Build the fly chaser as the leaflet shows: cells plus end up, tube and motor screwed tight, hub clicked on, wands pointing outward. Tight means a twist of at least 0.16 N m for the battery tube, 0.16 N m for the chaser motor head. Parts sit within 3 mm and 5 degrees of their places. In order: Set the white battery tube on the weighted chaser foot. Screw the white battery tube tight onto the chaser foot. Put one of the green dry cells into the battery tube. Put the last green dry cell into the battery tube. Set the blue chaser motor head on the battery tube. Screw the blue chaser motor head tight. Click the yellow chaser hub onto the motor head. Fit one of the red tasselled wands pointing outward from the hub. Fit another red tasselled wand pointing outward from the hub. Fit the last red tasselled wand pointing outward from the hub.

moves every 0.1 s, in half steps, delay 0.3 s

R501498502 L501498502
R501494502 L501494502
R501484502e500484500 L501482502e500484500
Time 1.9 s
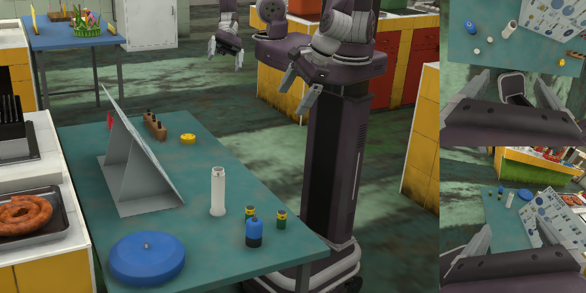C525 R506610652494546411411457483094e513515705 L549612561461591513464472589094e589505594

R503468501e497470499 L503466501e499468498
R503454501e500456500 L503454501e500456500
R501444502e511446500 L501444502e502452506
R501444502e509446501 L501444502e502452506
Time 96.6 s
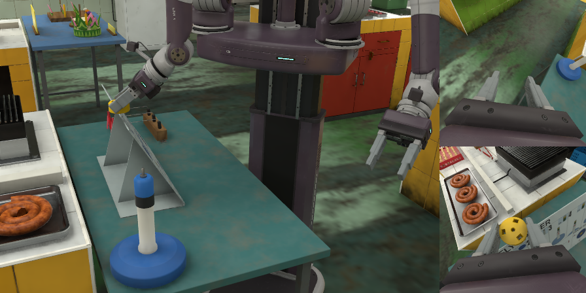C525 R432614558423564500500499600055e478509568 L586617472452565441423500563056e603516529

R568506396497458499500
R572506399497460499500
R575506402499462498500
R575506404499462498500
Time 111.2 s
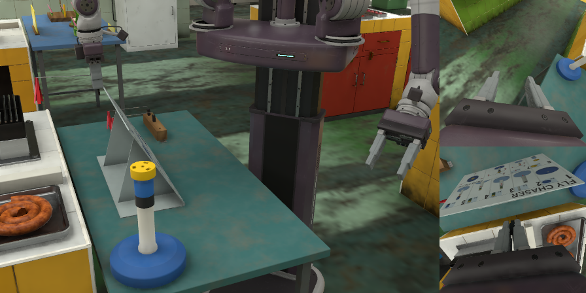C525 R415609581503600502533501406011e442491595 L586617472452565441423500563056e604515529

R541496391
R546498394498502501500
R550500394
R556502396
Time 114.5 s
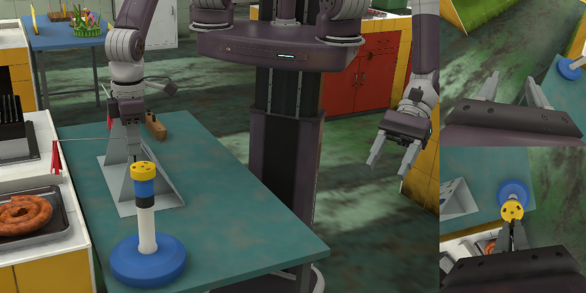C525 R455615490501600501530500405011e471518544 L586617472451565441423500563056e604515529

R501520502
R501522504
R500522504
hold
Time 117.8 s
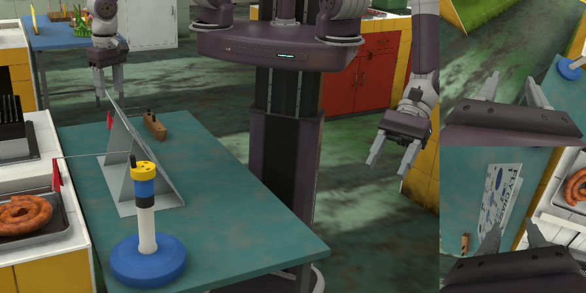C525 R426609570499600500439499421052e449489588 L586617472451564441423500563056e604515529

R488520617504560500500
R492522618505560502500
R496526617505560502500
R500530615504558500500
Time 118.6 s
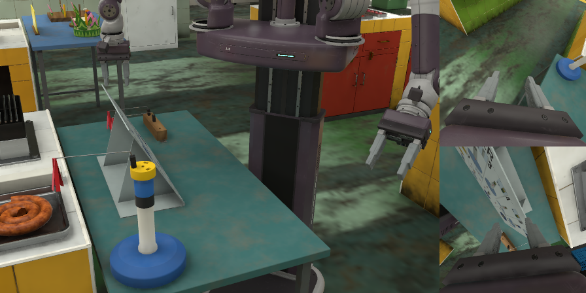C525 R420619621500600503400500496052e439495618 L586617472451564441423500563056e604515529

R514546608504550499500
R515550605504548500500
R516556603504546500500
R520560599502544499500
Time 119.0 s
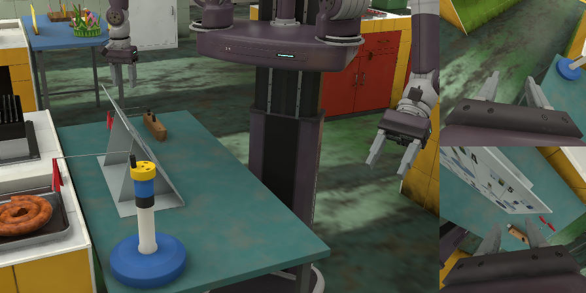C525 R421626641502600504405500531052e437504636 L586617472451564441423500563056e604515529

R523564596502540499500e506564579 Le498500501
R524566594504538500500e510568573
R523570592504536500500
R525570591504534499500
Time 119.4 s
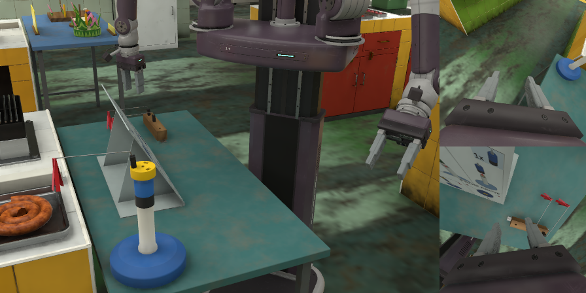C525 R425639665504600504423501564052e439516652 L586617472451564441423500563056e604515529

R524568589502534499500
R524568583503532501500
R522560571504526500500
R519548557504520499500
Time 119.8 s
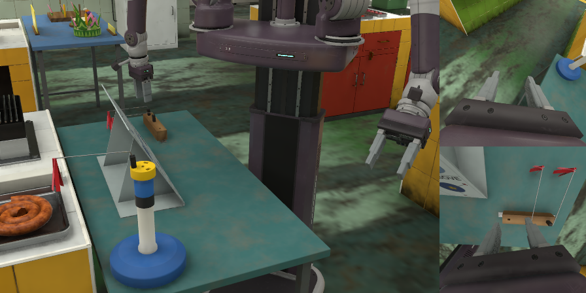C525 R430652681506600503439501579052e442531667 L586617472451564441423500563056e603515529

R512530538502514499500
hold
R501502504503502501500
hold
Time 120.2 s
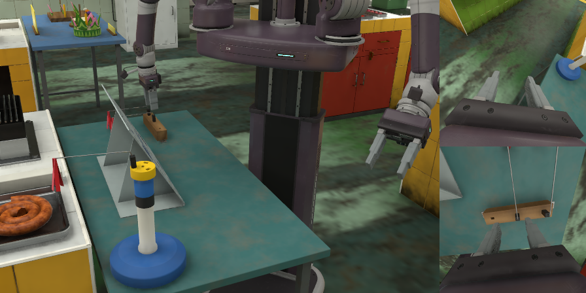C525 R434665697507600502457501590052e448545676 L586616472451564441423500563056e603515529

hold
hold
hold
hold
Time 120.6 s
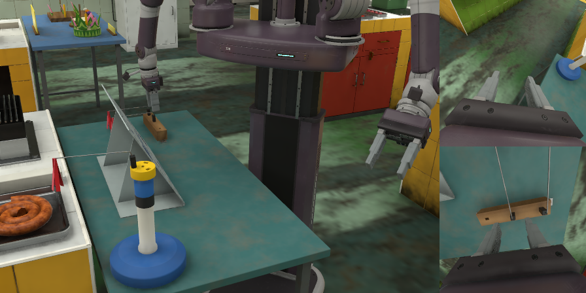C525 R436668701507600503461500592052e449548677 L586617472452564441423500563056e603515529

hold
hold
R500498496
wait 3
R499528498
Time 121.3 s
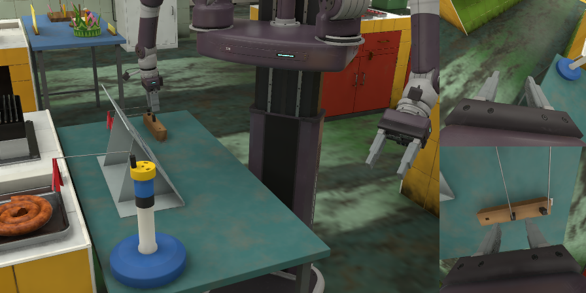C525 R436668700507600503461500592052e449548677 L586617472452564441423500563056e603515529

R499556498500498500500
R499564498
R499550498
R499528498
hold
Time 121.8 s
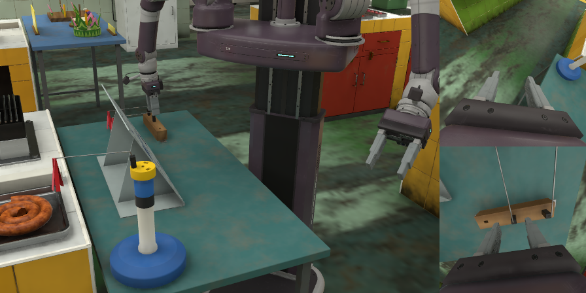C525 R435673700507600503461501592052e449553676 L586617472451564441423500563056e603515529

hold
R502498499500500500460
R500500500500500500460
R500500500500500500460
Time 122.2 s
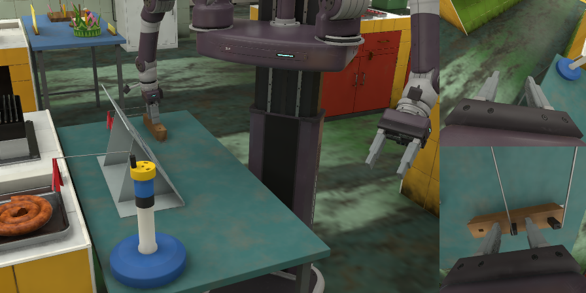C525 R435680700507600503461501592052e449561676 L586616472452564441423500563056e603515529

hold
hold
R502498495500500500500
hold
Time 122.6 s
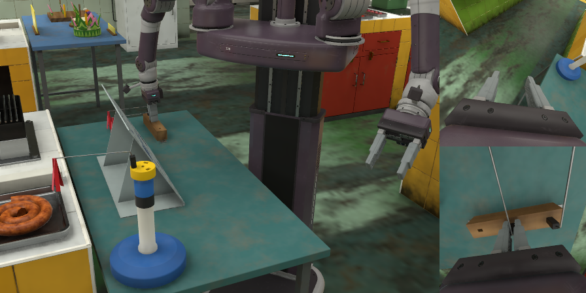C525 R435680701507600503461500592011e449561676 L586617472452564441423500563056e603515529

hold
R501476497
R501452497
R501428497
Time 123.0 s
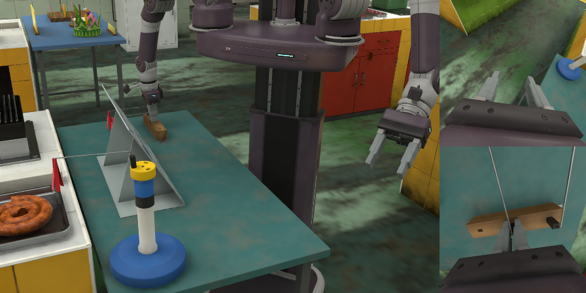C525 R435680701507600503460500592011e449561676 L586617472452564441423500563056e603515529

R501414497
R498400494500498500500
R494392489500496500500
R483392472497492499500
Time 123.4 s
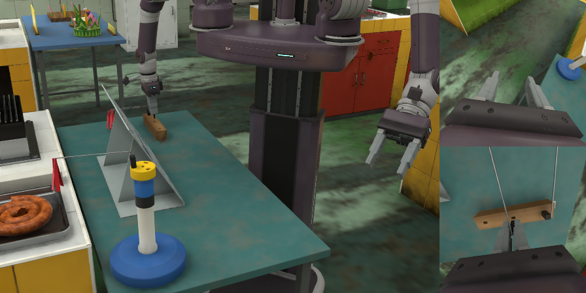C525 R435670700507600503460500592011e449552676 L586617472452564441423500563056e603515529

R474400452497488499500
R467412433497482499500
R461424423498480501500
R458432415498478501500
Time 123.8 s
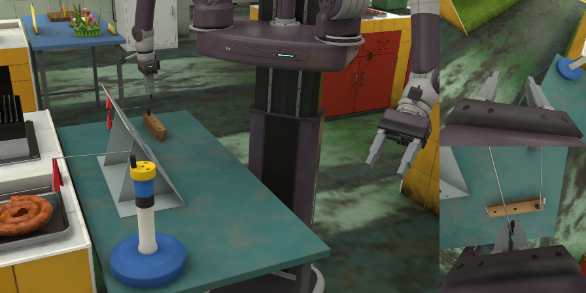C525 R433648696506600504457499590011e448531673 L586617472452564441423500563056e603515529

R459438411498476501500
R462442408497474499500
R463444405497474499500
R466448402498472501500
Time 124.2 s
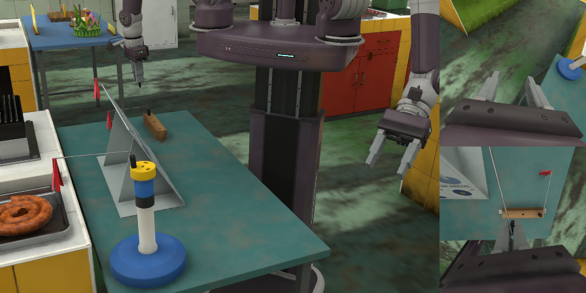C525 R426635683505600505446499584011e444515661 L586617472452564441423500563056e603515529

R469452398496472501500
R472454395496470501500
R476456394496470501500
R480460392496470501500
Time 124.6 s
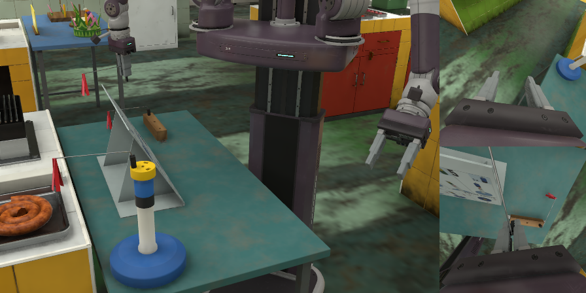C525 R418622660505600506429499570011e441503646 L586617472452565441423500563056e603515529

R483464391496468500500
R487468390497466499500
R491470388498466501500
R495474387496466501500
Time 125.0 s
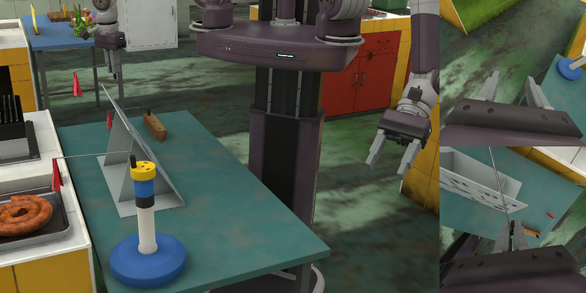C525 R413615641503600505417499556011e441495631 L586617472452565441423500563056e603515529

R500476385496466500500
R507480385496466500500
R509480386496466500500
R514484386496466500500
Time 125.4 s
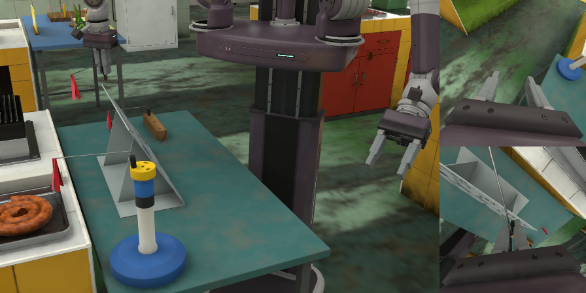C525 R411608615501600506405500531011e443491616 L586617472452565441423500563056e603515529

R520486386496466500500
R525488388496466500500
R529490387496466500500
R534494389496468500500
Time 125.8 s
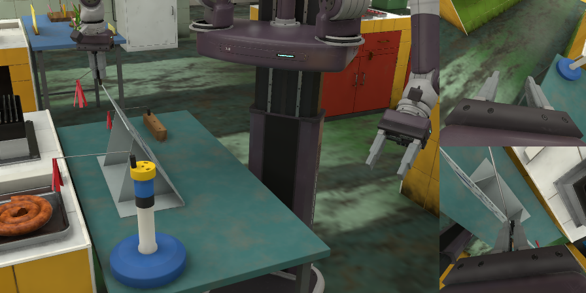C525 R414605592500600505400500508011e446489602 L586617472452565441423500563056e603515529

R536494391496468500500
R541494391496468500500
R546496394497470499500
R549500397497470499500
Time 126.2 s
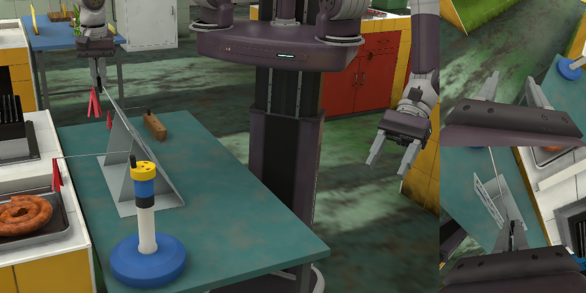C525 R419603572499600504401500487011e451489589 L586617472452565441423500563056e603515529

R554500397496470500500
R556500398495472498500
R559500399497472497500
R562502403497472499500
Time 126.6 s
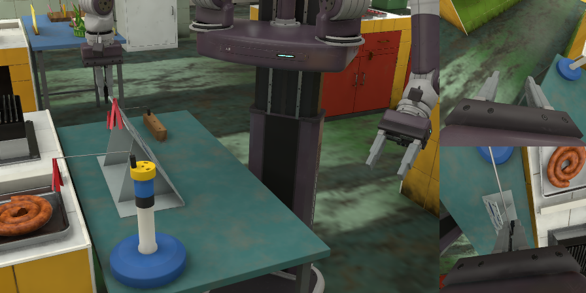C525 R429603547499600503407500463011e457490578 L586617472452565441423500563056e603515529

R565502404497474499500
R567504405497476499500
R568508407497476497500
R563516404495478498500
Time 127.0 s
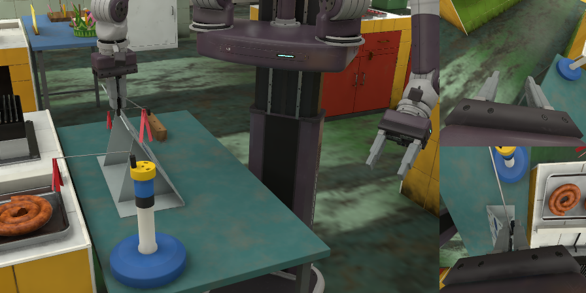C525 R440603529499600502415500448011e464494567 L586617472452565441423500563056e603515529

R557526405496482500500
R546536406497484499500
R537544414497488499500
R526540431497492499500
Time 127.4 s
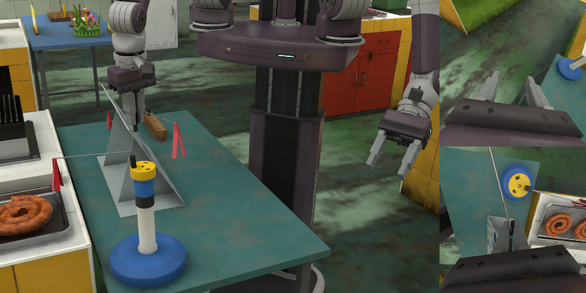C525 R455606507499600501426500433011e471501556 L586617472452565441423500563056e603515529

R516530451
R507516474496496500500
hold
R500498500498500501500
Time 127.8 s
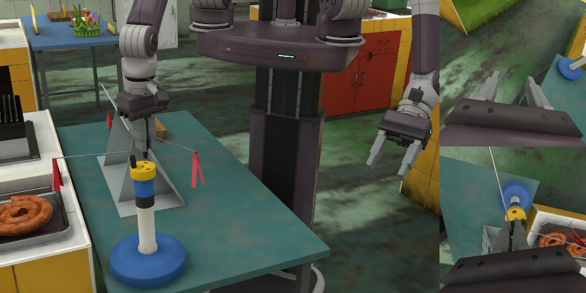C525 R462614490500600502431501428011e475516545 L586617472452565441423500563056e603515529

hold
hold
hold
hold
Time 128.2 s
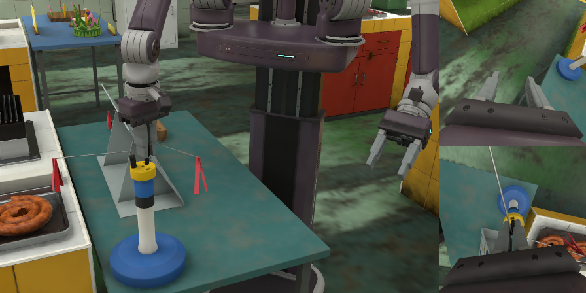C525 R463615488499600500432500427011e476519543 L586617472451564441423500563056e603515529

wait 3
R498498505
hold
R498498505
hold
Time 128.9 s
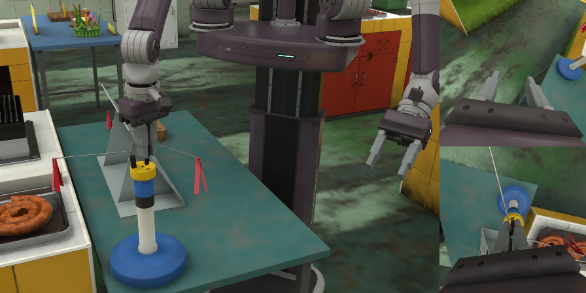C525 R463615488499600500432500427011e476519543 L586617472451564441423500563056e603515529

hold
R501504504
R505508502
R503514501
R501514502
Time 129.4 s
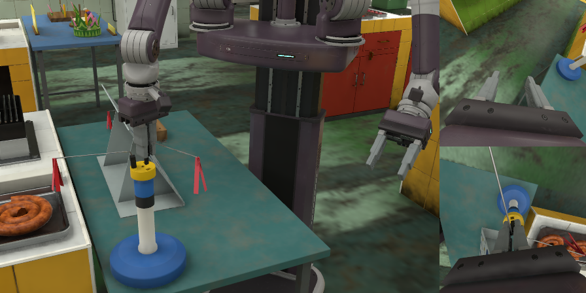C525 R462615488499600500432500427011e476519543 L586617472451565441423500563056e603515529

R499518503497500499500
R499520503
R500522504
R500520504
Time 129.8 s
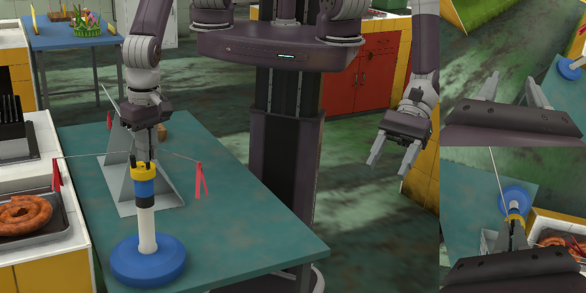C525 R463618488499600501432500427011e476521543 L586617472451565441423500563056e603515529

R499512503
hold
hold
hold
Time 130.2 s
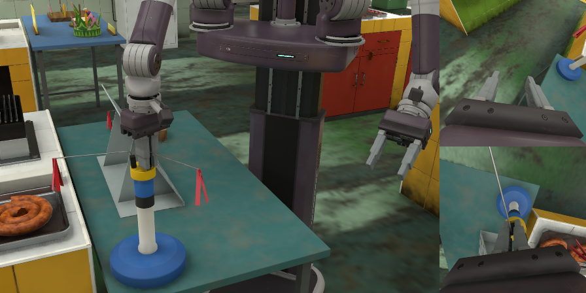C525 R463623488500600500432499427011e476524542 L586617472451565441423500563056e603515529

R499500503500500500515
hold
hold
hold
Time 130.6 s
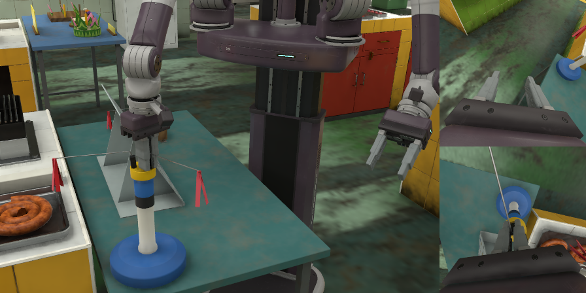C525 R463623488500600499432499427011e476524542 L586617472451564441423500563056e603515529

R500480504
R499446503496500501500
R490428519496502501526
R476434551502508499500
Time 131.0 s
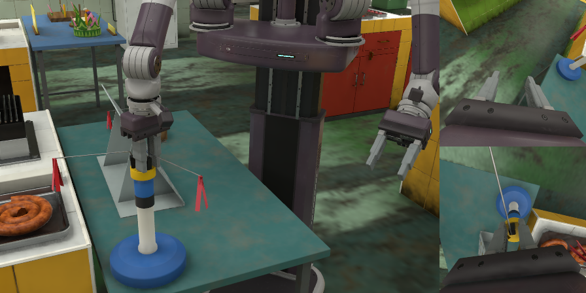C525 R463623488500600500432499427026e476524542 L586617472451565441423500563056e603515529

R461454580504514499500
R452476596504518499500
R447490605502518499500
R448494607503518501500
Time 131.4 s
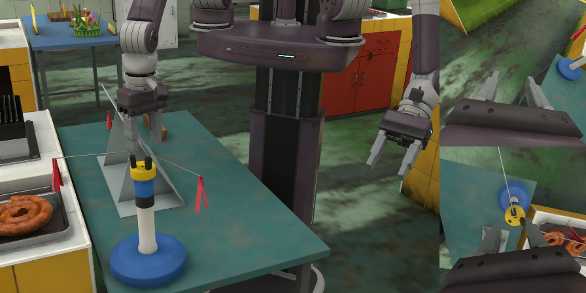C525 R460611494499600499429498430052e475513547 L586617472451564441423500563056e604515529

R450494606503520501500
R450496608503522501500
R451496610503522501500
R451496610504522500500
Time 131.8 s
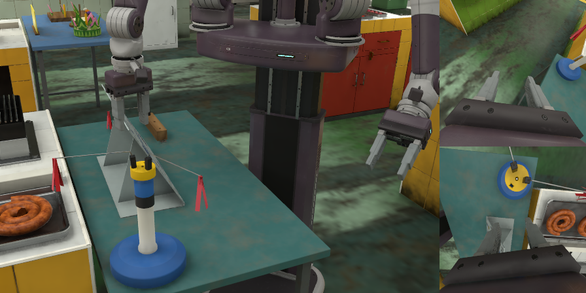C525 R450609515499600499421499439052e469502557 L586617472451564441423500563056e603515529

R453498611504524500500
R455500610503526501500
R458500611503528501500
R460500611503530501500
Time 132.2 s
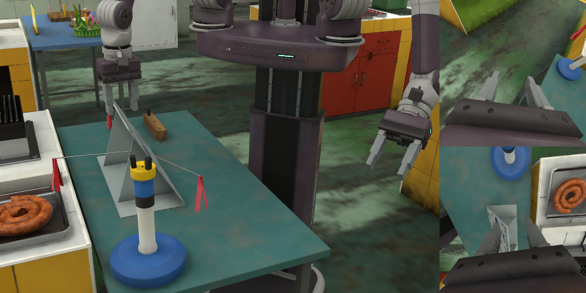C525 R440608537499600500412499453052e463495568 L586617472451564441423500563056e603515529

R462502612503530501500
R465504613504532500500
R467506614504534500500
R469506614503534501500
